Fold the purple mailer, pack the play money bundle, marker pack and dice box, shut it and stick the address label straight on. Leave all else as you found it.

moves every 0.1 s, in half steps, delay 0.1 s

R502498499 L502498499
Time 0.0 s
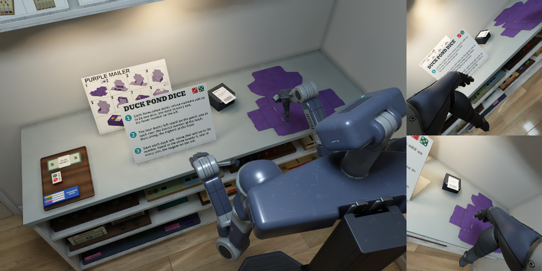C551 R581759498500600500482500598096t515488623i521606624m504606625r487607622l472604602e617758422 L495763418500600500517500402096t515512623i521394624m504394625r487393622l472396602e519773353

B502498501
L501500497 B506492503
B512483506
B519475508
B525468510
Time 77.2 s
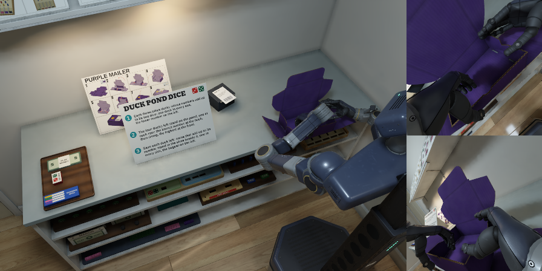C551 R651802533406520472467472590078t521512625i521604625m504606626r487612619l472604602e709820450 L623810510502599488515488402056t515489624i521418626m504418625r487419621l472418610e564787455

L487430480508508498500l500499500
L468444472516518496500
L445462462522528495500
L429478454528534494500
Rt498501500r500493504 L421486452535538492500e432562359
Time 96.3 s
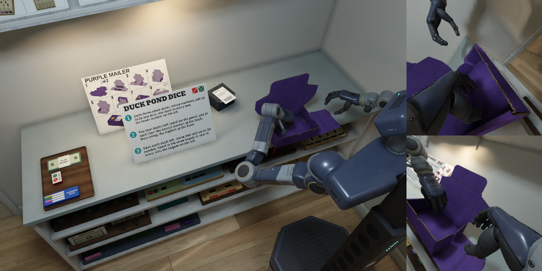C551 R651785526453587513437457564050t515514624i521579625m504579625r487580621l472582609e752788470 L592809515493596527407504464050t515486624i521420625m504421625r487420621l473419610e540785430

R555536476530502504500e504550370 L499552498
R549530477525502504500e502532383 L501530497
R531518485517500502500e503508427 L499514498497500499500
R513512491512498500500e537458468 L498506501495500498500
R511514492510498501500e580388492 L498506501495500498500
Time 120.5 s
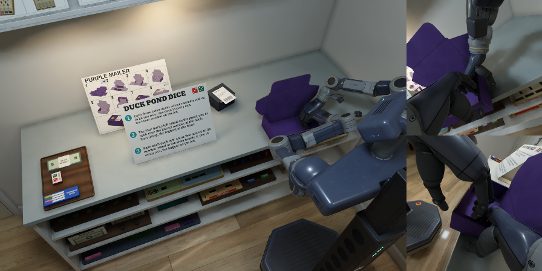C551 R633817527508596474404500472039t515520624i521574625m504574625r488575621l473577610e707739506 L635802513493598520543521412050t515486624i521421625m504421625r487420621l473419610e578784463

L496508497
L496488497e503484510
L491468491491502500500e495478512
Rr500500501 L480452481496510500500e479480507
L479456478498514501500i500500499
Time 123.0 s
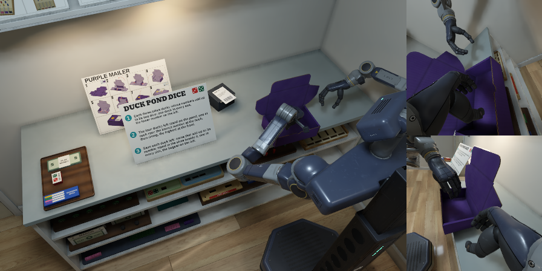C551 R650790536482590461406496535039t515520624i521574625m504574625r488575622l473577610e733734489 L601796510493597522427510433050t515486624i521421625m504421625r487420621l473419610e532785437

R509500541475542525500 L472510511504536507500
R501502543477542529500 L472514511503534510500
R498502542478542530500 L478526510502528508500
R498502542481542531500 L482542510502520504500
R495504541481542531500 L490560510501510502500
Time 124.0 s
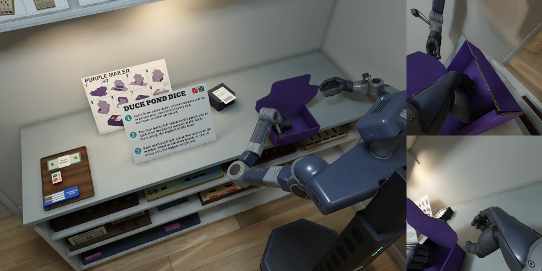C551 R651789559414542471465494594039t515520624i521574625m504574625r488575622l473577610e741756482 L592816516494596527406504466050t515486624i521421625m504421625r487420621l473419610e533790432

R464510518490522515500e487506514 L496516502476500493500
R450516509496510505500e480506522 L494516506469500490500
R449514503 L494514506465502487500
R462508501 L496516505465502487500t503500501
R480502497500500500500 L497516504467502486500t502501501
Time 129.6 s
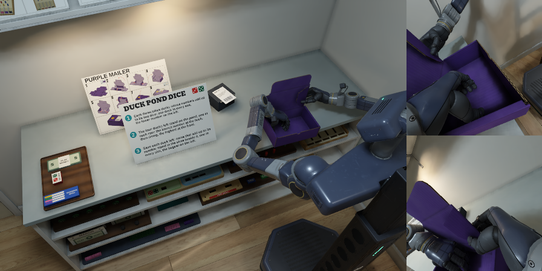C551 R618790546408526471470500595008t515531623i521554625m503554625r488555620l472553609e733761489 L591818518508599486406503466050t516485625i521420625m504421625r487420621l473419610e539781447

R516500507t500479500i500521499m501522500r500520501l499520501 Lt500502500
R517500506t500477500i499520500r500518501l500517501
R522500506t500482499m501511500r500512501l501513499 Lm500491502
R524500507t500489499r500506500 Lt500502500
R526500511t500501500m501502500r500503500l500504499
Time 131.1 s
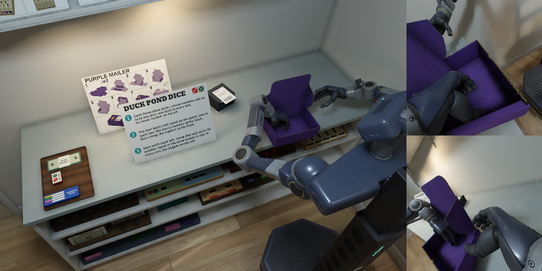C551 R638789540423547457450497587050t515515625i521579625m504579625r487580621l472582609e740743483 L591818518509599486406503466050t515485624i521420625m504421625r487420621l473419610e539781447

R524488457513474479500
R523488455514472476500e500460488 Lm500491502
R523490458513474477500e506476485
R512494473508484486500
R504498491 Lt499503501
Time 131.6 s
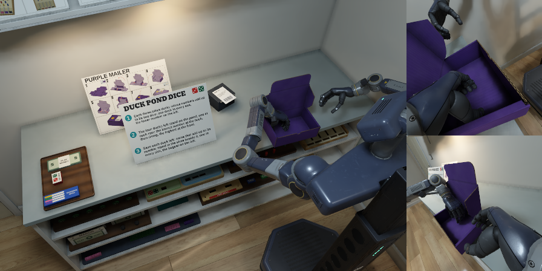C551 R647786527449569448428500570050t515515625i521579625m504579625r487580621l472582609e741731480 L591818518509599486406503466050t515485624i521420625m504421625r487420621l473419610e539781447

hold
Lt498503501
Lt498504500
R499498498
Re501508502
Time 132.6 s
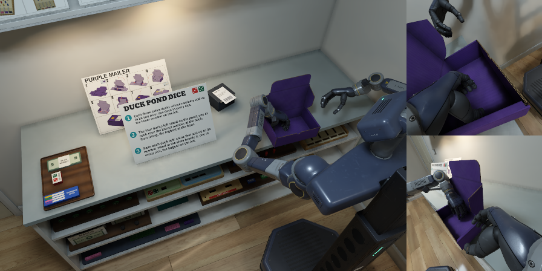C551 R647786525453572448426500567050t515515625i521579625m504579625r487580621l472582609e742735479 L591818518508599487406503466053t515486624i521419625m504418625r487418621l473415610e539781447

R475494471532472483500e486482512 L503470485533498509500t500508500m500486500
R471496464538466482500e486494517 L502440483531496503500t501497500i500501500m500499499e471502464
R471496464538464482500e486502519 L502418478528492496500t502484500i500506500m500508499e471494468
R471496464537464480500e485506522 L496412477520488491500t502471499i500513500m500513500
R471498464538466482500e479510525 L480422477507484487500t500501500i500498500m500501500
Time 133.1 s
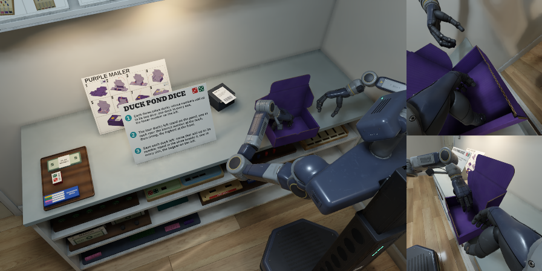C551 R642786519477590462410496544050t515515625i521579625m504579625r487580621l472582609e739732482 L592807515502599516407508464070t515494624i521414625m504403625r487412621l473413610e531784437

R465500469537466484500e476504527 L462440477494478481500i500493500m500503500
R452506479538464490500e467510536 L445460475479474475500t500513500i500493500m500503500
R438510486539462497500e460514543 L432474476470470471500t500505500i500497500m500504500
R430514493538462502500e453510544 L426478477467468468500i500499500
R427516497539462504500e451512543 L426480474467470468500l499497499
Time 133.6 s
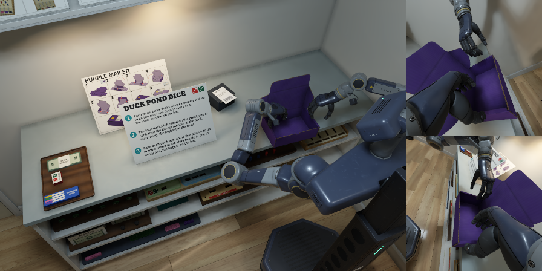C551 R631788513496600494401497510050t515515625i521579625m504579625r487580621l472582609e732734490 L581792509518598509421520443067t515494624i521412626m504412625r487412621l473412610e526783428

R428518498539462504500 L426480474467470470500
R437516498534464504500 L426480474466468471500
R453512498524474503500 L426480472466468471500
R474506498515486503500 L439482476472474474500
R490502499507494501500 L470490487486488487500
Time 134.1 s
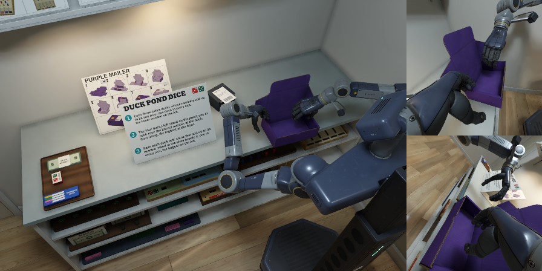C551 R613792515491597523403496476050t515515625i521579625m504579625r487580621l472582609e719737500 L561786502546588488448517416068t515495625i521412626m504412625r487412621l473412610e522784419

L495498496496498497500
hold
L502500499
hold
hold
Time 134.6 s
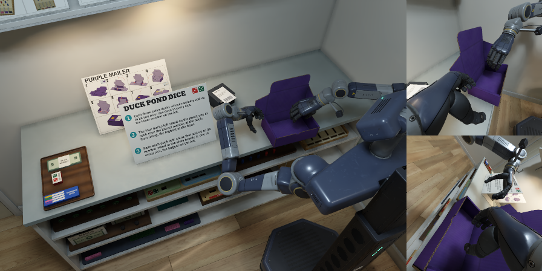C551 R612792515490596526404497474050t515515625i521579625m504579625r487580621l472582609e718737501 L558785500553584486454514413068t515495625i521412626m504412625r487412621l473412610e522784418

R503500496
hold
hold
R486528503
R473558508
R475572513
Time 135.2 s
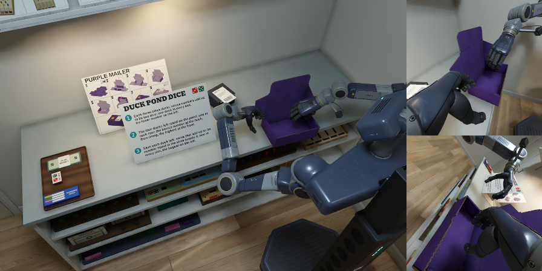C551 R611793515490596526404497474050t515515625i521579625m504579625r487580621l472582609e717738501 L558785500552584486454514413068t515495625i521412626m504412625r487412621l473412610e522784418

R487574514501500502500 L501498502496496497500
R494574510 L505496509479488487500
R498570508 L508494518464480476500e498484522
R500554504 L508492523460476472500e497482524
R504538503 L507492521457474471500
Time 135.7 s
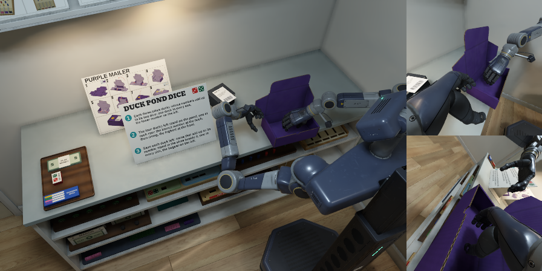C551 R606815518489596525404496474050t515515625i521579625m504579625r487580621l472582609e711749505 L559784502562576479462505408068t515495625i521412626m504412625r487412621l473412610e522782420

R517518506 L509494520457474471500
R537518514 L507496521457476471500
R548518521 L508496523457476471500
R555518522t502491501i500498500 L510494522457474471500
R557516521t502487501i500496500 L512496521457474471500e504500507
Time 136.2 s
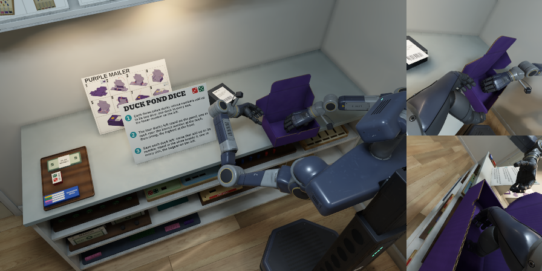C551 R611818521489596526404496474042t514524623i521583625m504579625r487580621l472582609e715752502 L561781508585545471482473405068t515495625i521412626m504412625r487412621l473412610e523780426

R559516520t503484501i500495500 L511494519457474471500e503500505
R559516520t504483501i500494500 L511494519457474471500e504504503
R556516519498500496500t505483502i500494500 L512496518457476471500e504506503
R542518518487500493500t505483502i500493500 L512496518457476471500
R527520515477500487500t506483501 L512494518457474471500
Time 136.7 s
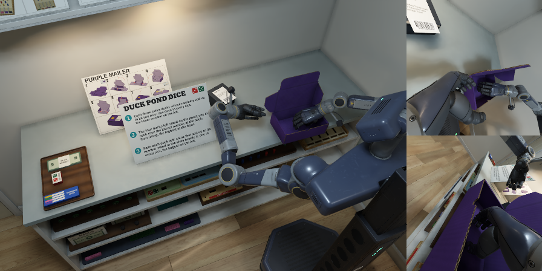C551 R623818525488596526404495474046t513519623i521581625m504579625r487580621l472582609e725755496 L564779513598509482491440420068t515495625i521412626m504412625r487412621l473412610e524781427

R515522510473500488500t507482501 L512494518457474471500
R511524508476498490500t507483501i501497500 L511494517457476471500
R511524503485500494500t507485501i501498500 L514494517457476471500
Rt507485501 L516492516457474471500e500510488
Ri500499500 L516492516457474471500e497506486
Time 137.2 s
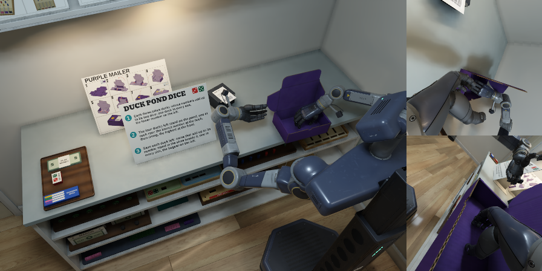C551 R625818527496600509404498474048t514514624i521577625m504579625r487580621l472582609e720755500 L567776519597479509487416448068t515495625i521412626m504412625r487412621l473412610e526785425

Rt508486500i500500501 L516492516457474471500
Ri500501500 L516490516457476471500
L519490517455476472500
R513524499497500499500i500502500 L528486521454480475500
L537480525452488479500
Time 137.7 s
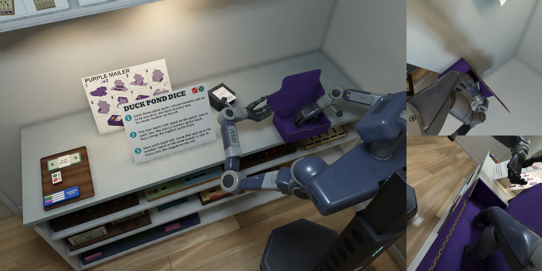C551 R625818527496600508403498474050t515513624i521577625m504579625r487580621l472582609e720755500 L570773525583465543470406480068t515495625i521412626m504412625r487412621l473412610e525787422

L547474531451494481500e491454542
Rt507489500i500502500 L552472537450496484500e496444555
Rt502499501i500500501m500499500 L556470540448500485500e505442563
Rt500507500i500497500m500498500 L554472536453500485500e511446562
Rt500508500 L533482523470500491500e511466540
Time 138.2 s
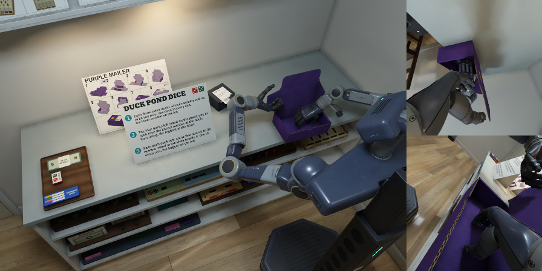C551 R625818527497600508404499474051t515512624i521578625m504579625r487580621l472582609e720755500 L582767534575476562455413521068t515495625i521412626m504412625r487412621l473412610e525775434

L511494508489500497500
Rt501504500i500496500
Rt501502500i500497500m500501500
Rt501501500 L500500500
R506524499
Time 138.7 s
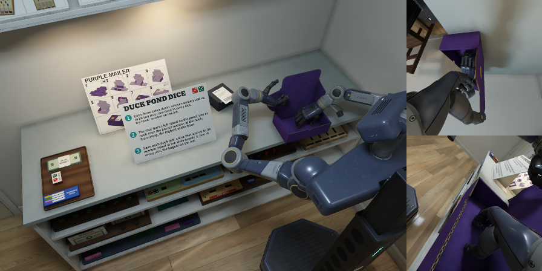C551 R626818527496600508403499474049t514515624i521580625m504577625r487580621l472582609e721755500 L586765537574482565451419533068t515495625i521412626m504412625r487412621l473412610e526771439

Rt501501500i501498500
Rt501500501m500501500 L501502502
hold
Ri500499500
L501500502
Rt501501500i500498500
R506524499498498501500 L511500508
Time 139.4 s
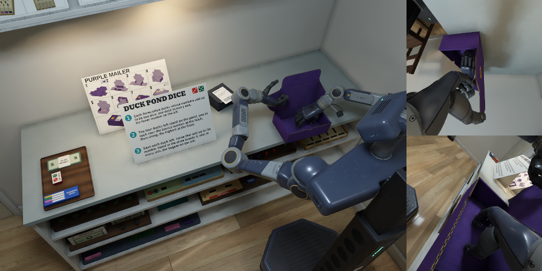C551 R626818527497600508403499474050t514515624i521580625m504579625r487580621l472582609e720755500 L586765537574482565451419532068t515495625i521412626m504412625r487412621l473412610e526771439

L530500518497498499500
L541500521500498500500
L539504517508498502500
Rt501502501 L527506508521500509500
L514504497532500517500
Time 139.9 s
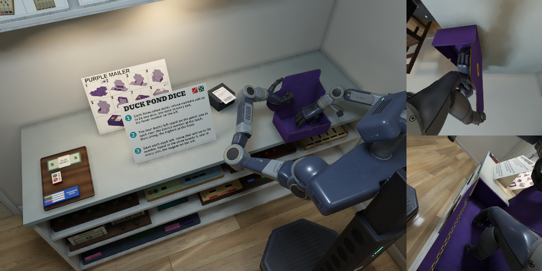C551 R626818527496600507403498474050t514515624i520580625m504579625r487580621l472582609e720755500 L593765541573481566451418530068t515495625i521412626m504412625r487412621l473412610e529772442

L503504489538500523500e487512477
L503506485540502526500e486510474
L502508483540502528500t496498500e487514473
Rt501501500 L502512483540500528500t493498500e491520471
L502518483540500528500t491497500e493524470
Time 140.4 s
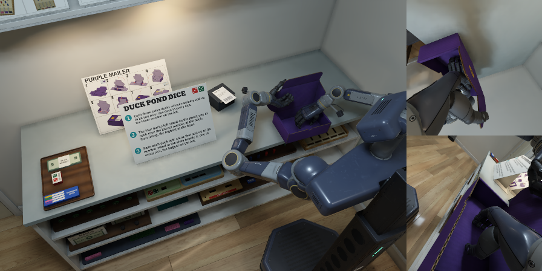C551 R626818527497600508403499474050t514515624i520580625m504579625r487580621l472582609e720755500 L594766539577475558467406503070t521496625i520412626m504412625r487412621l473412610e527775437

L501528486538500527500t489497500
L502536487531500524500t488496499i503498500
L503544489520498516500t488495499
L503550494t489494499i503496500
L504552498498500501500t490493499i502495499
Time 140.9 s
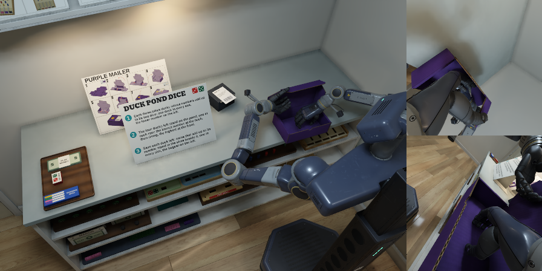C551 R626818527496600508403498474050t513514623i520580625m504579625r487580621l472582609e720755500 L595773534583475550488405472069t517498624i521415626m504412625r487412621l473412609e526783430

L502542499494500497500i502494499
L501526502t494492500
Lt497492500i500497500
Lt499492501i500498500
Lt501492501
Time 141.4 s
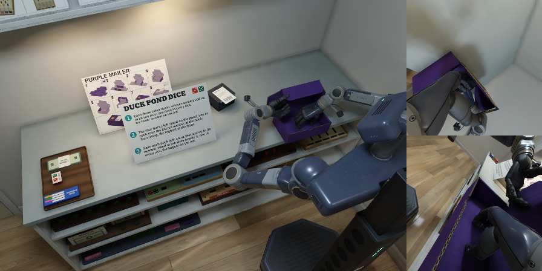C551 R626818527496600508403498474050t513514623i520580625m504579625r487580621l472582609e720755500 L595779534583474550487405473071t509497623i522411625m504412625r487412621l473411609e528787428

L501494502t502495501i500496500m500497500r500497500l499496499
L499468503502500504500t503495501e488476507
L493450504500500500500t503496501m500498500l500497499e485466510
L480450502490500494500t503497500i499501500
L463464495485500490500t503499500i499502500
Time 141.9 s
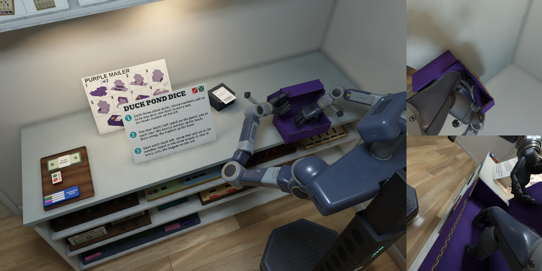C551 R626818527496600507403498474050t514514623i521580625m504579625r487580621l472582609e720755500 L594773534583475550487405473071t512494625i522406625m504409625r487409621l472408608e526783430

L439480485489500492500t503501500i500503500
L427498476495500496500t501504500
L428514473500500500500t500504500e487512459
L431528474504500503500t500503500e491516459
L434534475506500503500t500502500e497520461
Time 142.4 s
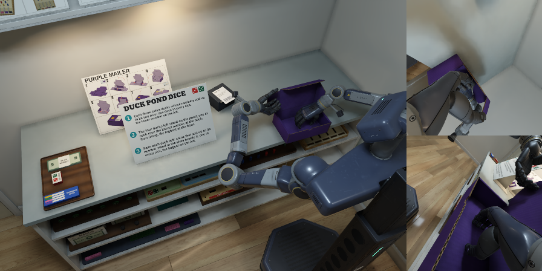C551 R626818527496600507403498474050t514514623i521580625m504579625r487580621l472582609e720755500 L580769530581475552482404480070t515495625i521409625m504409625r487409621l473407608e523781424

L447530479
L474516489
hold
Rt501502501m500499500
hold
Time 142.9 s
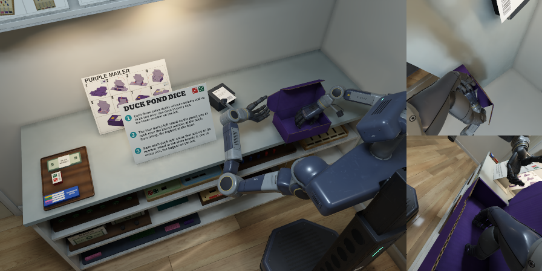C551 R626818527496600507403498474050t514514623i521580625m504579625r487580621l472582609e720755500 L567775525582474552484404477073t515497625i521409625m504409625r487409621l473407608e522785417

hold
L493508508517502518500t500498500i500505501m500503500r500504500l500503501
L488514516533502535500t500490500i500513501m500512500r500512500l500511501
Rt501501500m500501500 L486514517537502539500t500489500i500512500m500512500r500512500l500511501
Rt501500500 L486514517538502541500t500490500i500510500m500512500r500511500l500510500
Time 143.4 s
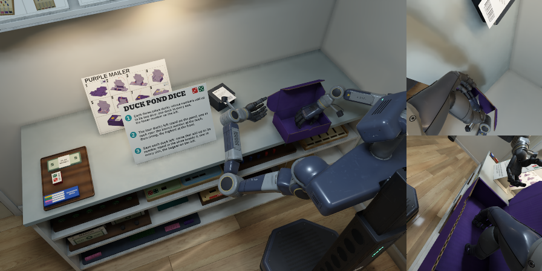C551 R626818527497600508403499474049t514515624i521580625m504578625r487580621l472582609e720755500 L566777527586480547499407463058t515491625i521418626m504417626r487417621l473416609e523785417

Ri500499500 L486514517538502541500t500492500m500505500r500505500l500504500e502506495
L488514516537502539500t500498500i500503500m500504500r500503500l500503500
Rt501502501i500498500 L487514514537502539500t500497500
Rt501503501m500499500 L487514514538502541500t500498499i500502499r500501500
L487514514538502541500t500498500i500500499
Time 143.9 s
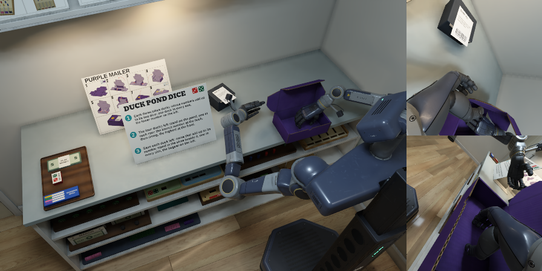C551 R626818527496600507403498474050t514514623i521580625m504579625r487580621l472582609e720755500 L562781530591496541526429435042t515483625i521426626m504426625r487424621l473423609e524788416

L487516514537502539500t500499500i500499500
L488516516537500539500e513518495
Rt501501500 L488514516537500539500
Rm500501500 L489514513537502539500
Ri500498500 L494514515535502538500
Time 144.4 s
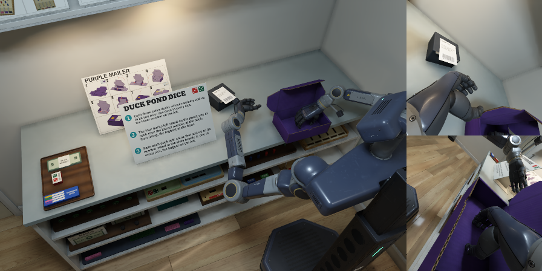C551 R626818527497600508403499474049t514514624i521580625m504578625r487580621l472582609e720755500 L558786534589517542545475414040t515481625i521425625m504426625r487425621l473423609e528794415

Rt501501501 L509516520527502528500
L523516526517500518500
Rt502502501m500499500 L537516530509500509500
Rt502503500 L544516530e508500523
L529512520e501496515
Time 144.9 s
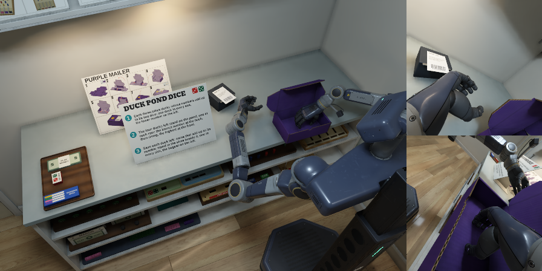C551 R626818527497600508403499474050t514515624i521580625m504579625r487580621l472582609e720755500 L563791541586526545546500411040t515481625i521425625m504426625r487425621l473423609e534799418

Rt501502500 L511504508e501498506
Rt501501501
Rm500501500
Rt501500501 L504500500
L519500497
L532498492
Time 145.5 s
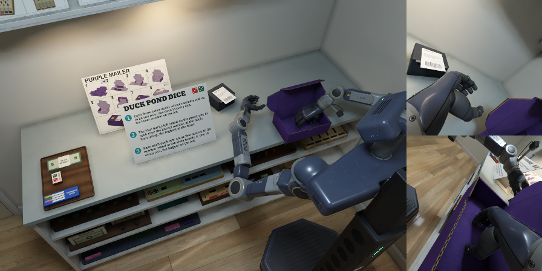C551 R626818527497600508403499474050t514515624i521580625m504579625r487580621l472582609e720755500 L566792543585526545547500411040t515481625i521425625m504426625r487425621l473423609e534799420

Rt501502500 L534498483498510501500
Rm500499500 L529498477498520501500
L528498476500526500500
L533498477500526500500
L538496482t501504500
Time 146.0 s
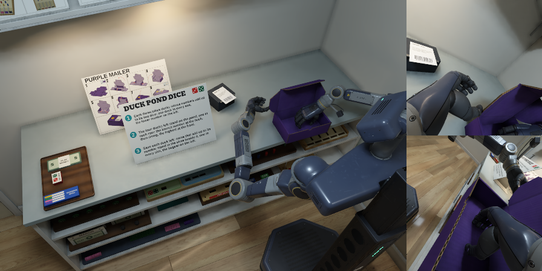C551 R626818527496600508404499474050t514514623i521580625m504578625r487580621l472582609e720755500 L574791537590526534536500407037t514478624i521425625m504426625r487425621l473423609e535799420

L542494486500502500500
Rt501502501m500501500 L545496496500496500500t502506501e500502496
L544498505e499498503
L529498507t503504501e500498504
Lt504503500
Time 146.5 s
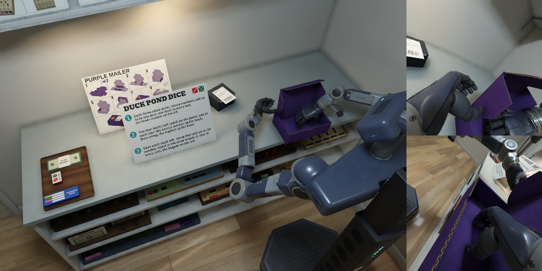C551 R626818527497600508403499474050t514514624i521580625m504579625r487580621l472582609e720755500 L584790534592527530531500405040t513481624i521425625m504426625r487425621l473423609e535800420

hold
L503500501500498500500
Lt502500500
hold
Lt501496500i500504500m500505500r500504500l500504500
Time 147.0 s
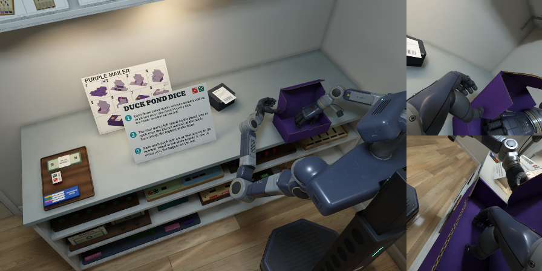C551 R626818527497600508403499474050t514514624i521580625m504579625r487580621l472582609e720755500 L585790535591527530532500405042t515483624i521425625m504426625r487425621l473423609e535800420

L508502507t500495500i500505500r500505500
L515502510i500505500m500506500r500505500l500504500
L517504511t500495500i500505500m500505500r500505500l500505500
L516504512500498500500t500495500i500505500m500505500r500505500
L515504510t500495500i500505500m500506500r500505500l500505500
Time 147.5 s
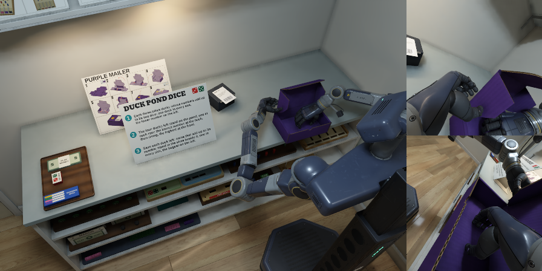C551 R626818527497600508403499474050t514515624i521580625m504579625r487580621l472582609e720755500 L588790536592526530531500405032t515480624i521432625m504434626r487432621l473429609e536800421

L515504510t500494500i500505500m500506500r500505500l500505500
L515502510t500494500i500505500m500506500r500505500l500505500
L514502508t500499500i500505500m500506500r500505500l500505500
L513502507i500506500m500506500r500505500l500505500
L513502507i500506500m500506500r500505500l500505500
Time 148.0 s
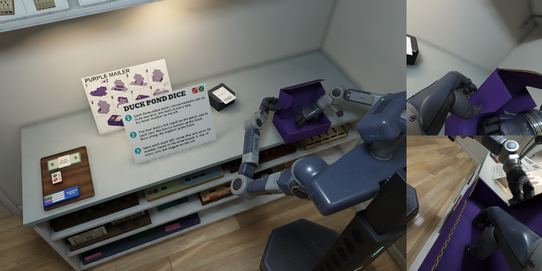C551 R626818527497600508403499474050t514514624i521580625m504579625r487580621l472582609e720755500 L591790538591526531532500405020t515476625i521440626m504443626r487440622l473437609e537799423

L513502507i500506500m500501500r500505500l500505500
L512502505i500506500m500499499r500505500l500505500
L509502504t501489498i499504498m500504498r500507500l500508500
L508502502t502475494i499510495m500508497r500506500l500507500
L508500502t504465487i499516491m501510495r501505498
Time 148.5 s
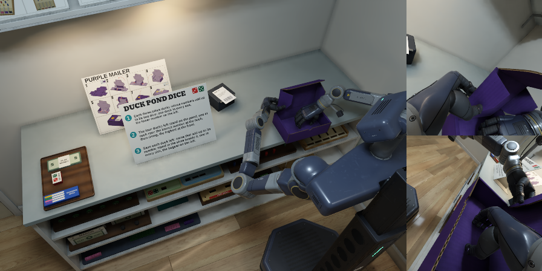C551 R626818527497600508403499474050t514514624i521580625m504579625r487580621l472582609e720755500 L592791539591526531532500405013t515475624i521446626m504447625r487448622l472447610e537799425

L507500501t503469487i499517491m501510495r502507497
Lt503475489i497519491m501512495r502507496l500502500
hold
hold
Lt502475489r500505497
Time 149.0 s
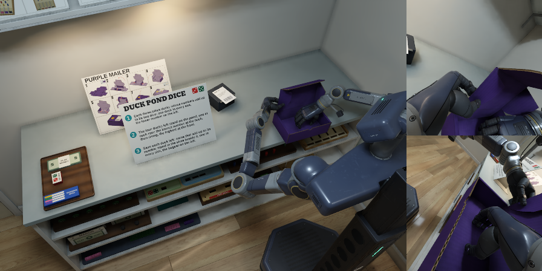C551 R626818527497600508403499474050t514514624i521580625m504579625r487580621l472582609e720755500 L593791540591526531532501405000t516465623i521449624m507450625r488451621l472451610e537799425

Lt501481493i498513494m498509495r500504498
Lt500493498i499504498m499503499r500501500
L504500500t500501500i500499500m500499500r500499500l500499500
L503500501t500502500i501498500m501498500r500498500l500497500
L498500501t500503500i501497500m501497500r500496500l500496500
L493500499t500503500i500496500m501497500r500496500l500495500
L487500498t500512500i500484500m500482501r501487500l500480500
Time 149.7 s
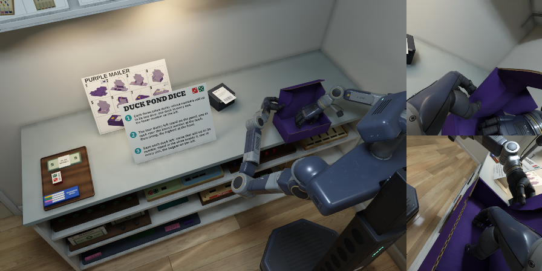C551 R626818527497600508403499474050t514515624i521580625m504579625r487580621l472582609e720755500 L592791539591526531532500405009t516470623i522446625m508446625r488447621l472448610e537799425

L485500497t500521500i500475500m500476500r500476500l500474500e492498493
L482500496t499522500i500481501m499484500r500481500l500479500e491498491
L479502495t499517499i499490500m497491499r500489500l501488499e495500491
L478500494t499510499m497496499r500494500l500495499
L471500493t500498501m497497500
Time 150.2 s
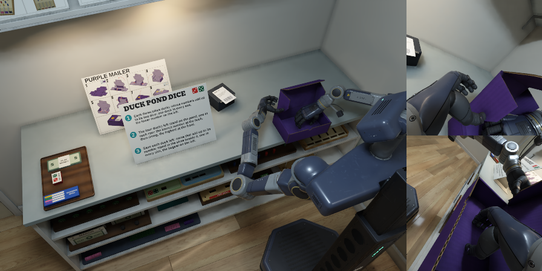C551 R626818527497600508403499474050t514515624i521580625m504579625r487580621l472582609e720755500 L587791538591526531532500405059t515497623i521422625m506423625r488424622l473419609e536799423

L466500491t500493501
L466500489499502503500t500490501m499499500
L472500483498506505500t500492500
L485496472499514514500
L497490458499522523500t500497500
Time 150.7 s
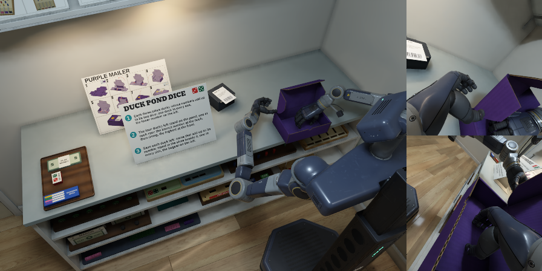C551 R626818527497600508403499474050t514515624i521580625m504579625r487580621l472582609e720755500 L579791534591529528529501404052t515488624i521421625m504421625r488421622l472418609e535799420

L505488451498526526500e468468492
L507488450497526527500
L507490450497526527500
L507490450498528526500
L507490450498528526500
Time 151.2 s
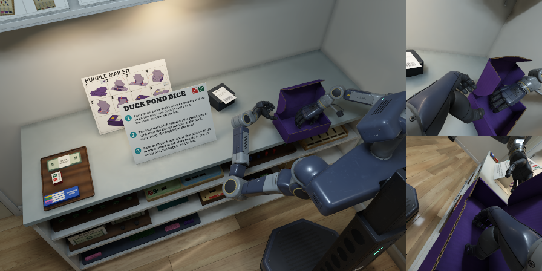C551 R626818527497600508403499474050t514515624i521580625m504579625r487580621l472582609e720755500 L580788520585552506505503400050t515486624i521421625m504421625r488420622l472418609e527792418

L507488450498526526500
L507488450497526527500e473460501
L509490454497524524500e476460502
L505494472499516514500e488476502
L502498492498506505500e496492502
